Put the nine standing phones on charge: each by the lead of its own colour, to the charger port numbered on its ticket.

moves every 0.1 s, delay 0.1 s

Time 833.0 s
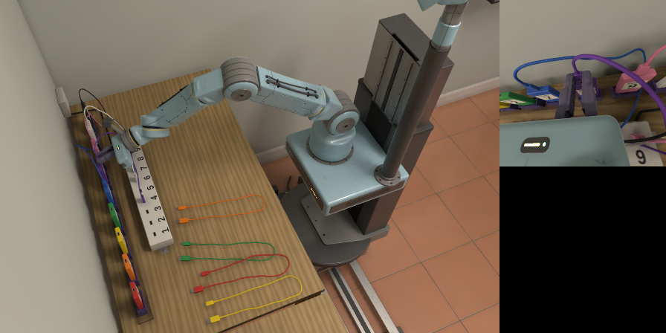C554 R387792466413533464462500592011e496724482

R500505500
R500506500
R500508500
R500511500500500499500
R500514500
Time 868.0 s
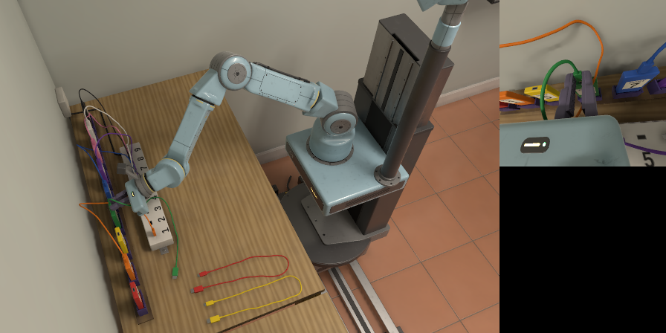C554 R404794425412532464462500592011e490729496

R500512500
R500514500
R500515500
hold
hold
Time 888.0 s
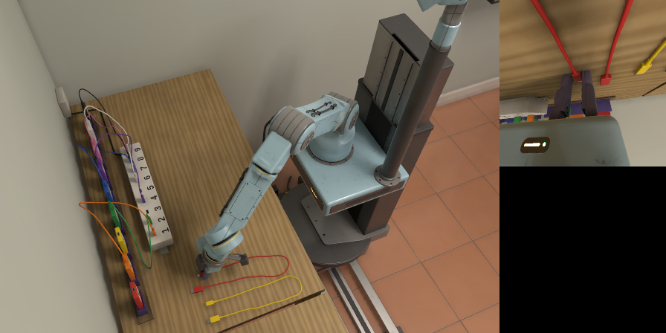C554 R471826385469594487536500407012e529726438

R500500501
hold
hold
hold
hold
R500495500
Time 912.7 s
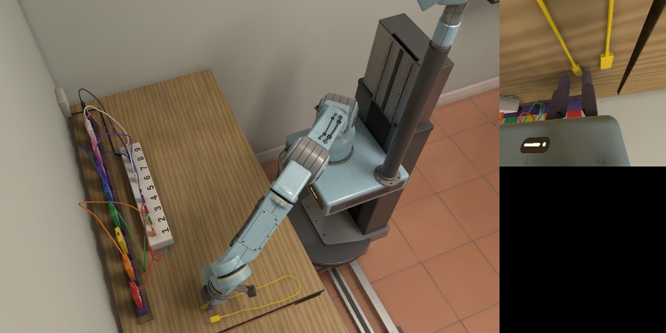C554 R476824361468594489534500406020e538739424

R498505500499499501480
R499502501
R499501502500500500500
R499501502
hold
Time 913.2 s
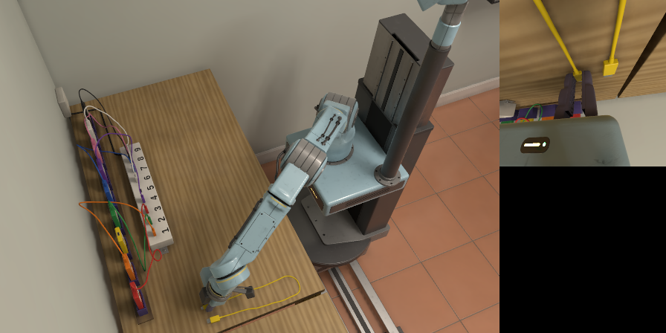C554 R475826362468594488535500406011e537740424

hold
hold
R500495501
R500488501500501500500
R499475501498503501500
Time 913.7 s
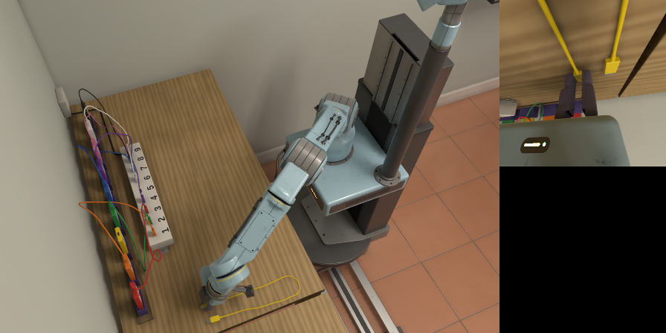C554 R475825362468594488535500406011e537740424

R497465502495505501500
R493454504491509501500
R490449506487512502500
R487451508483516501500
R485459511481520500500
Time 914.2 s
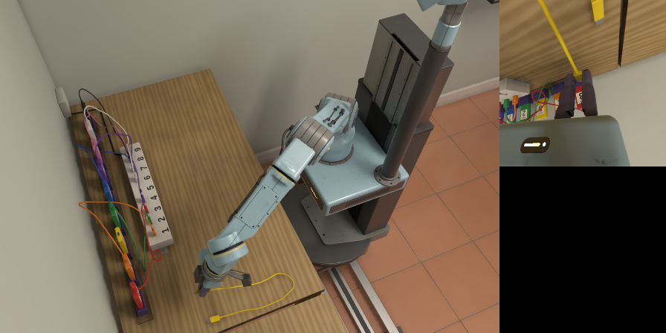C554 R471803364463590478520485403011e540727431

R481468515479524498500
R480476517478526497500
R477482520476529496500
R478488521476529495500
R478491523476528494500
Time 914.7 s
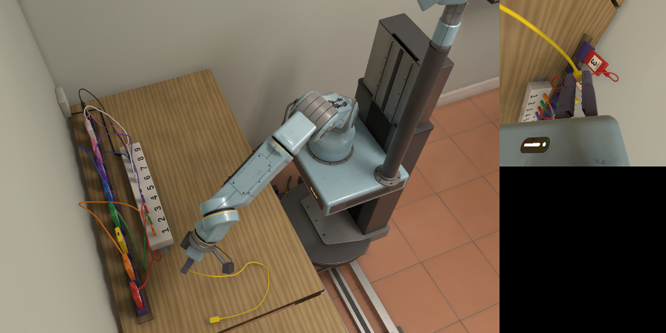C554 R460788373452579463472446420011e542715440

R477493523475527494500
R478494523475527493500
R478496524474527493500
R477497524473526493500
R477498524473525492500
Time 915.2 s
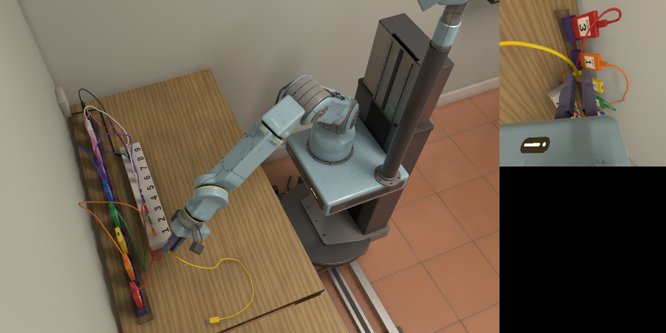C554 R448785386439566456436426479011e538710449

R477498524473523492500
R478498522473522493500e466498538
R477498521473521493500e468502535
R479498520473519493500e468505534
R476499521472519493500
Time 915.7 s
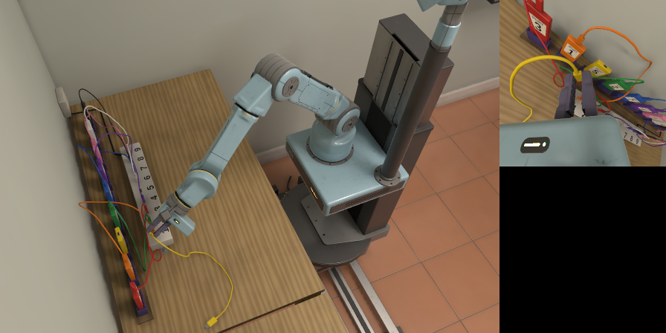C554 R435784399428552455431443544011e521708467

R474500520469520493500
R471502515469520494500
R469503510471519495500
R469507502477517496500
R472512496484513497500
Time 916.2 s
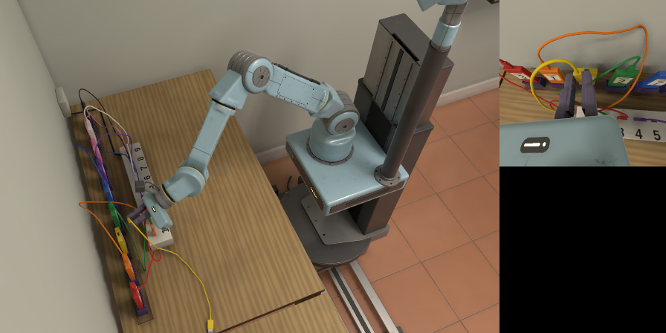C554 R420785407416537459452488587011e504716481

R480513493491508499500
R488511495496504500500
R495507498498502500500
hold
hold
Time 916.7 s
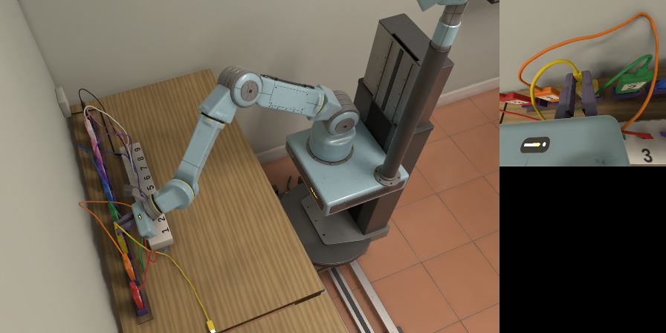C554 R412790405413533464462500593011e497726478

hold
hold
hold
R500503500
R500505500
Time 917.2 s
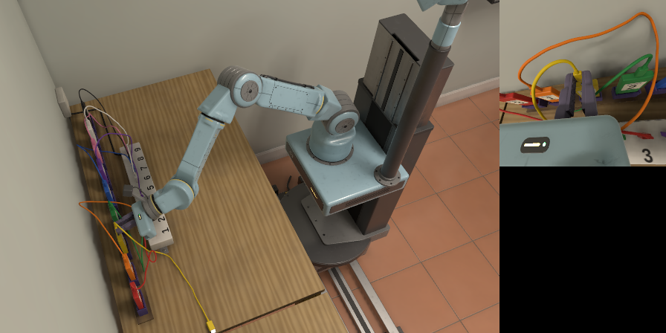C554 R412790405413533464462500593011e496726478

R500506500
R500505500
R500505500
R500505500
R500506500
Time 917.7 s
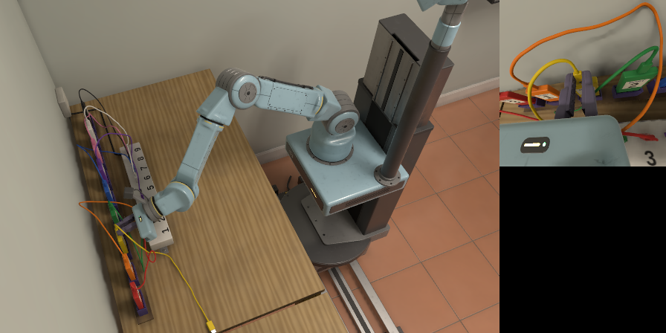C554 R412793405413533464462500593011e495728477

R500508500
R500510500501500499500
R500513500
R500516500
R500518500
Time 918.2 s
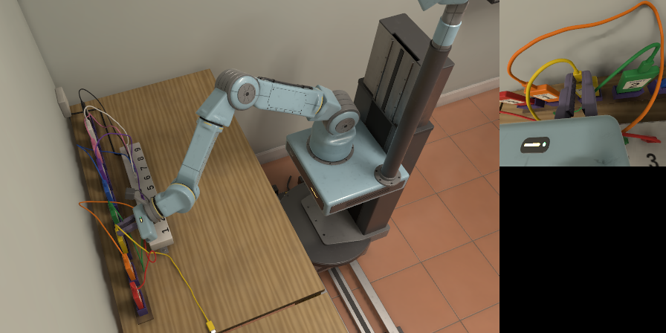C554 R412794405412531464462500593011e494729477

R500513500
hold
hold
hold
R500508500
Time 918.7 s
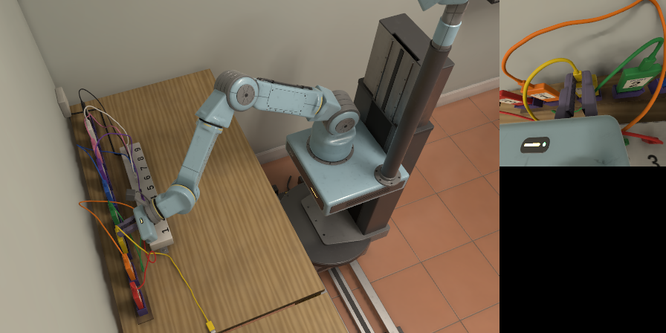C554 R412795405412531464462500593011e494730477

R500504500
R500502500
R500501500500500499510
R500500500
hold
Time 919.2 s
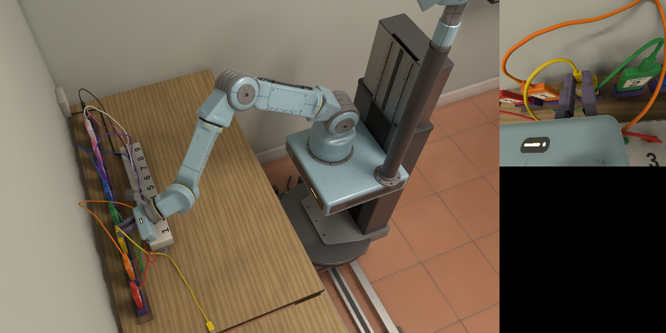C554 R412795405413533464462500593014e494729477

hold
R500500500
R500500501
R500500503
R502499503
R506497503
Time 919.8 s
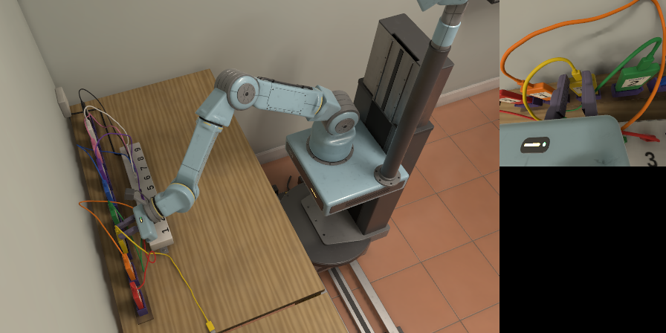C554 R412795406413533464462500593021e494729478

R511496504
R513495506
R513496506
R511496504
R507498502
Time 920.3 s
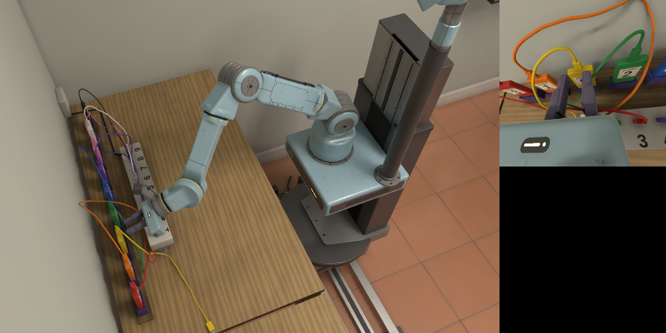C554 R418793409413533464462500593021e497725480

hold
hold
hold
R504499501503499499503
R510497502506497499500
R518494501511494499500
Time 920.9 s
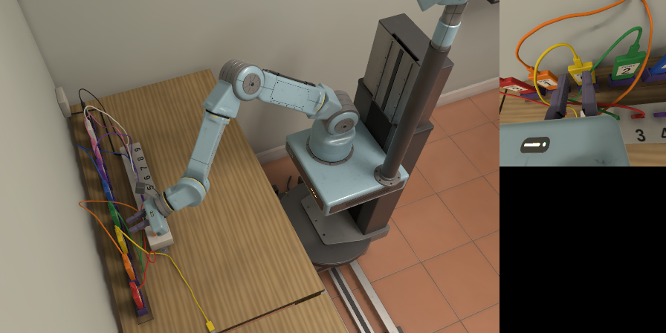C554 R420792409413534465462499592021e498722481

R525493500517491498500
R531492496523486498500
R533492493527480499500
R531494489528476500500
R528496487528474501500
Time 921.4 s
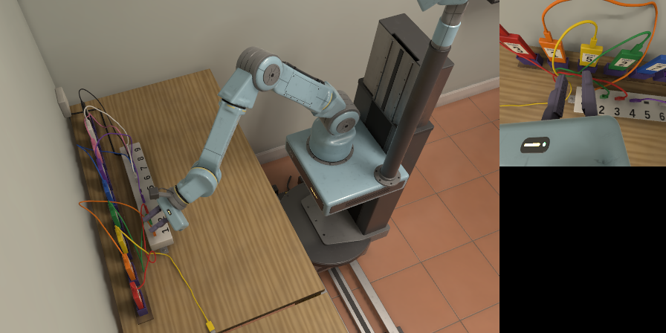C554 R434788408423550461442469575024e511710478

R525497484526473502500
R521498483524473503500
R520500482523471504500
R520501480523469505500
R518501481523467506500
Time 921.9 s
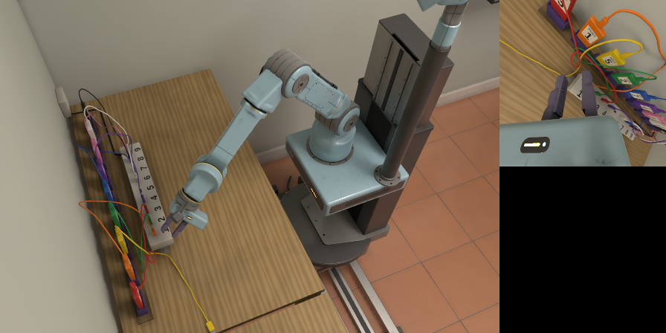C554 R447787399442567454420442516024e528705465

R517502480521467506500
R515503480520466507500
R514503478519465507500
R514503477518464507500
R513503478516464508500
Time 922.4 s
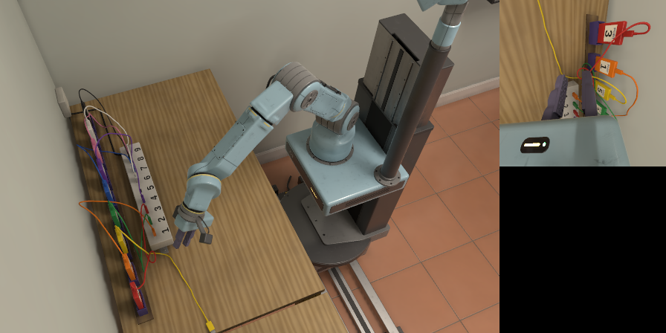C554 R456788388464581453443441443024e531708457

R512503478515463508500
R512504478514463508500
R512506479513462508500
R512507480511461508500
R511509480510461508500
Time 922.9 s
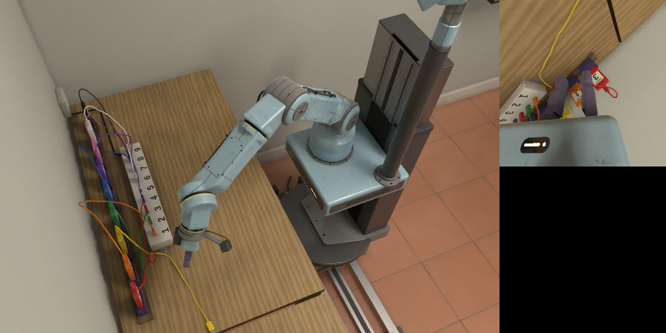C554 R463790376483590459506460409024e525715452

R511510480509460509500
R512512481507460509500
R511513483506461508500
R510515483504461508500
R510517483503460508500
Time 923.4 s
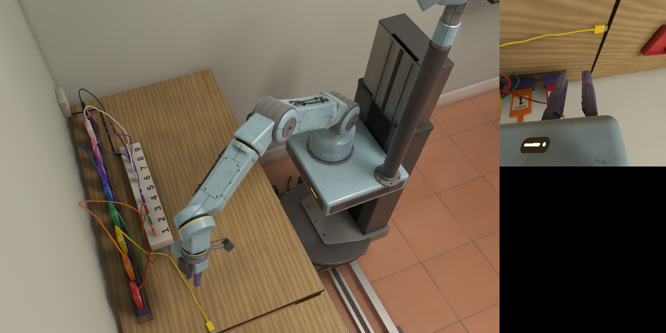C554 R470796365497594467574480436024e518727446

R510519485502460507500
R509521486500461507500
R509524487498462506500
R508526489497464505500
R507525492496468504500
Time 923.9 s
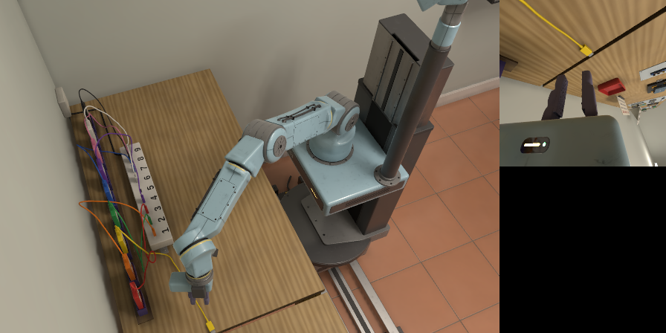C554 R475807357508595471600493504024e512741440

R506522494496474503500
R504515496497483502500
R502510497497489501500
R500505499498494500500
R500502500
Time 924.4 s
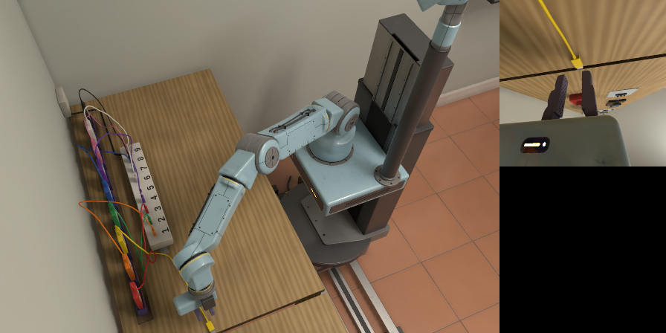C554 R478817353516594470589499546024e509750438

hold
hold
R501503499
R502507497
R503512495500499500500
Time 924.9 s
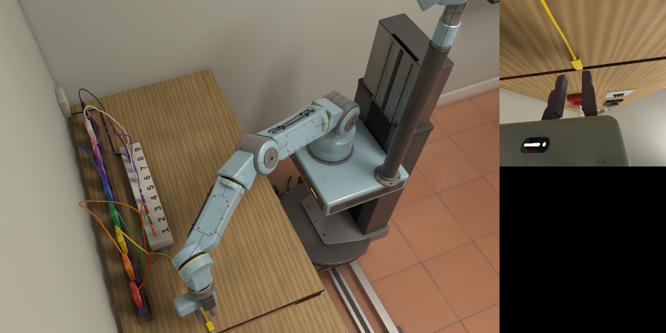C554 R478818353517594470588500548024e508751438

R504515494
R503514494
R502512495
R502509497
R501506498500500501476
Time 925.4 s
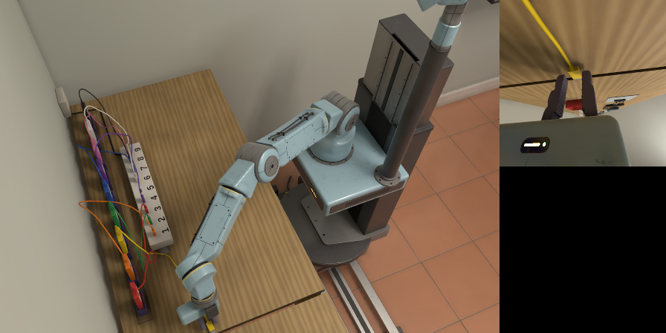C554 R480825350517594470588500548024e509756435

R499502498
R498500499
R498500499
hold
R500500500
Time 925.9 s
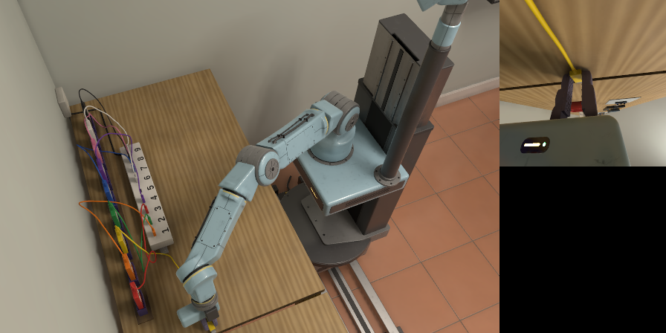C554 R479827350516594470588500548015e509758434

hold
R500499500
R500494501500501499500
R499488501500503499500
R498481503500510498500
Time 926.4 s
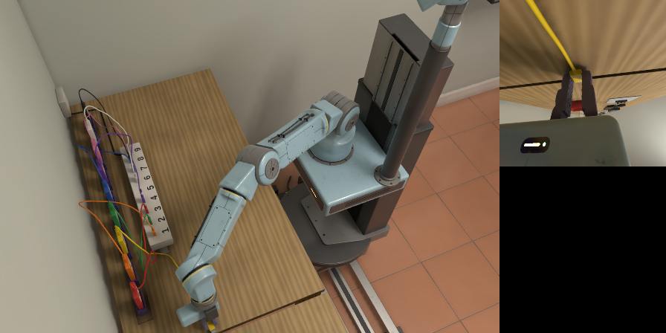C554 R479825350516594470588500547015e509757435

R497476505499519496500
R495473507498529495500
R494475508498537493500
R493478509497541492500
R493482509496542492500
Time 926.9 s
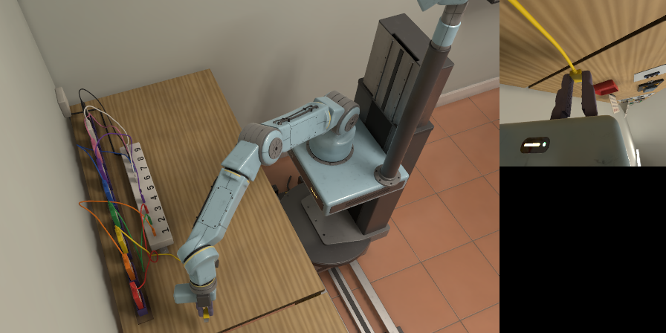C554 R477812353507592461600491499015e510743441

R493484510496542492500
R492486512495543492500
R490488516493542491500
R489490520491540491500
R488491524490539491500
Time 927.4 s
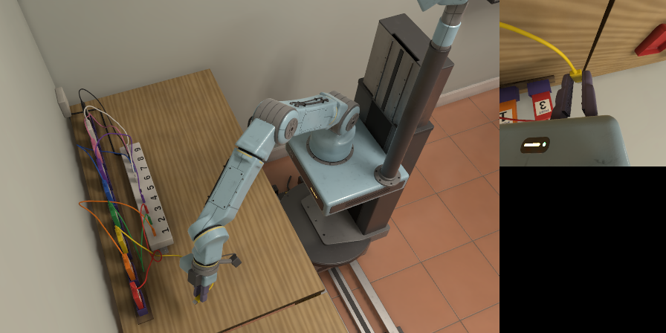C554 R472804361486587453566473430015e519726446

R488492527490538491500
R486493530489537491500
R486494531487536491500
R486495533486534492500
R485496534486533492500
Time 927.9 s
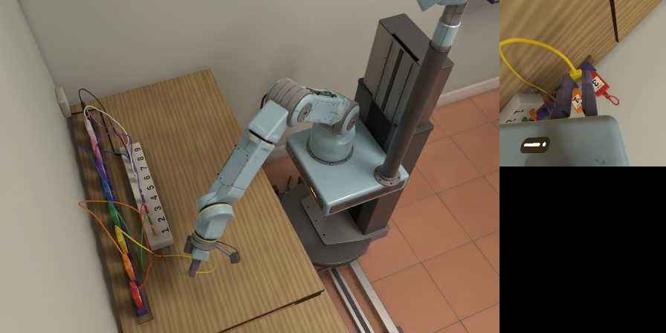C554 R464800377465580451501448415015e528714451

R484497536485532492500
R484497537484531492500
R484497538483530493500
R484498539482529494500
R484498540482527494500
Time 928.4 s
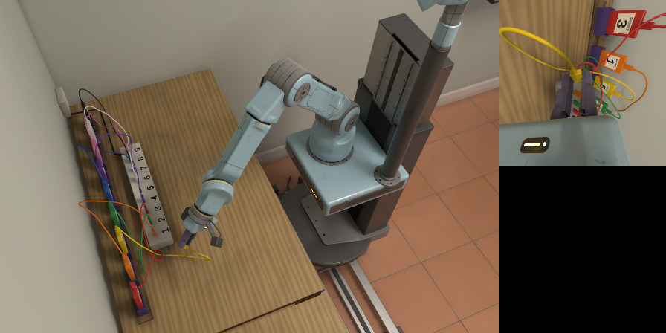C554 R456798397447571454449430450015e527707461

R483498541481527494500
R484498540480526495500
R483499541479525495500
R483499541479524495500
R482500542478524496500
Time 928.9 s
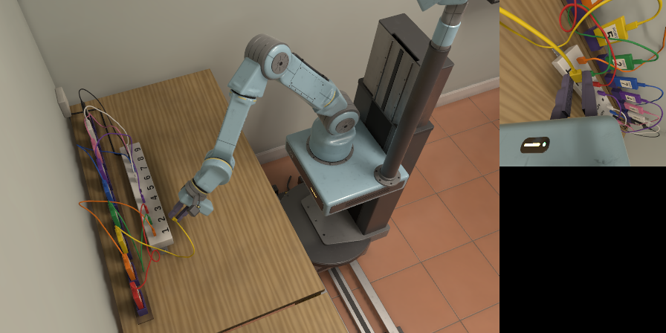C554 R447797420432561460430429509015e515705483

R483500541477523497500
R482501542476523497500
R481500541476523497500
R480501540475522498500
R479503540474520499500
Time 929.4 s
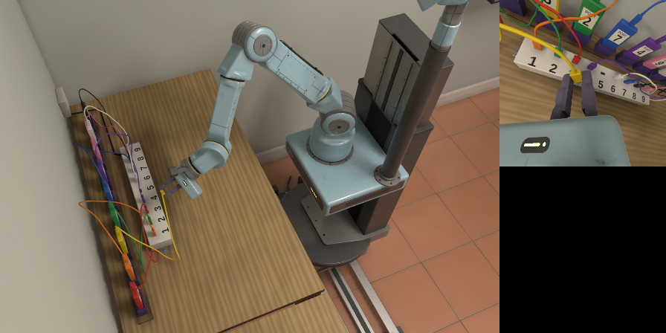C554 R437797442419550468443450566015e506709503

R477505539473519499500
R474509529473514499500
R471514518475509499500
R471519506481503499500e475539525
R477521495488498500500e478536513
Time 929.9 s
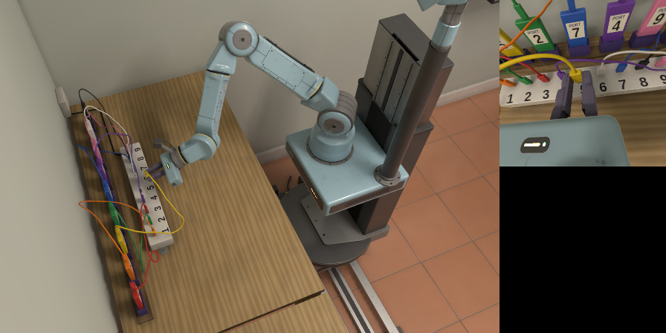C554 R421803458412536468464494593015e492727525

R485518493494498500500e484527506
R492513497498499500500
R498506498499499500500
hold
hold
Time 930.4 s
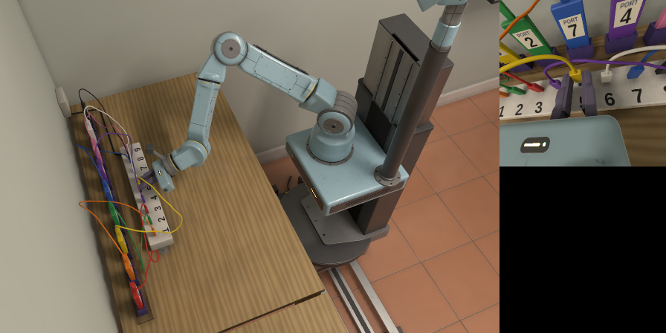C554 R417809455413534464462500592015e487735527

hold
R500503499
R500506498500501500500
R499507499
R500505500
R500505500
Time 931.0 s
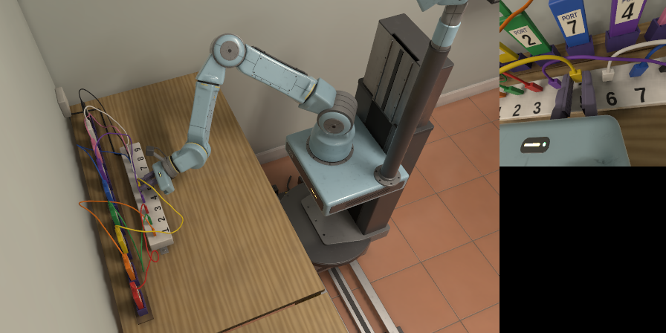C554 R417811455413534465463500593015e486737526

R500505500
R500506500
R500508500
R500510500
R500513500
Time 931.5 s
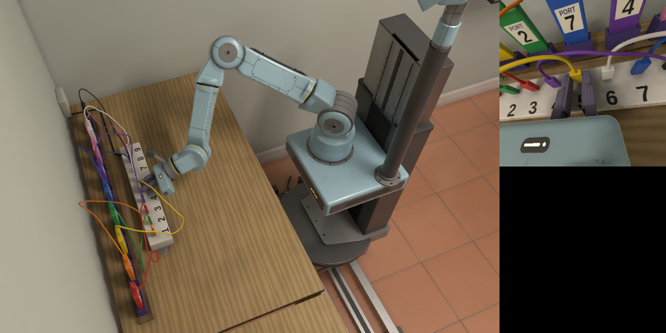C554 R417813455412533465463500593015e485739527

R500515500
R500517500
R500514500
hold
hold
